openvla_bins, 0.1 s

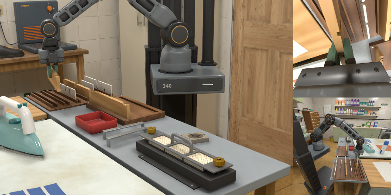R -388 -97 1637, 2 96 27, 93 -11 34, 13. Base. Camera 460, -2 -96 -27

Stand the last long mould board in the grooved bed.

144 128 123 129 162 138 0 128 128 128
